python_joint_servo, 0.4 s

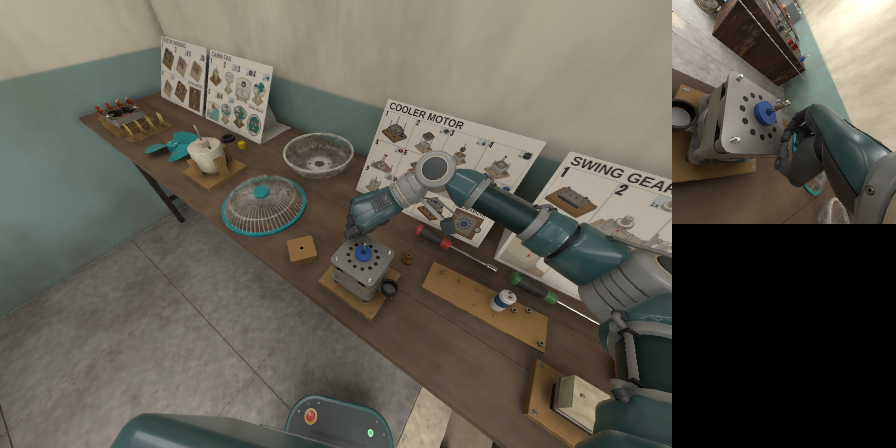R joints 74 37 -78 96 121 -65 -84, 475 37 116, 12 33 -93, -60 77 20, 0, tips 18 36 106, 19 55 108, 7 45 64, -10 43 57, -22 41 51. Torso joints 642. Base. Camera 130 13 560, 63 13 -76, 20 -98 0
arm.servo_j([1.289, 0.652, -1.356, 1.675, 2.108, -1.129, -1.473])
arm.gripper.move(0.000)
arm.move_thumb(0.018, 0.036, 0.106)
arm.move_index(0.019, 0.055, 0.108)
arm.move_middle(0.007, 0.045, 0.064)
arm.move_ring(-0.010, 0.043, 0.057)
arm.move_little(-0.022, 0.041, 0.051)
torso.move(0.642)
base.move(0.000, 0.000, 0.000)

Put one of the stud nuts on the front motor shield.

arm.servo_j([1.478, 0.729, -1.593, 1.862, 1.829, -0.784, -0.475])
arm.move_thumb(0.020, 0.046, 0.102)
arm.move_index(0.022, 0.043, 0.101)
arm.move_middle(0.007, 0.045, 0.063)
arm.move_ring(-0.011, 0.043, 0.056)
arm.move_little(-0.021, 0.041, 0.051)
base.move(0.000, 0.000, -0.001)
